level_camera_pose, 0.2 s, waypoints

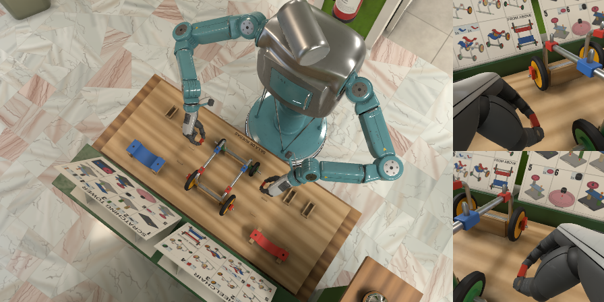R -96 1713 629, 44 84 -32, -61 1 -79, 6, tips 15 33 124, 16 64 125, 7 45 63. L 163 1715 440, -44 84 32, 59 0 81, 7, tips 15 -31 123, 15 -62 125, 7 -45 62. Base. Camera 1808, 1 95 32, 100 -1 0
R476928407544584468439501421006t500500500i500500500m500500500 L541929360456584532559500581007t500500500i500500500m500500500 B500500500

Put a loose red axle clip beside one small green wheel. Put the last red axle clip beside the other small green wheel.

R485927408544584468439502421000t502518493i502482493 L539927369456584532559500581000t502482493i503519493
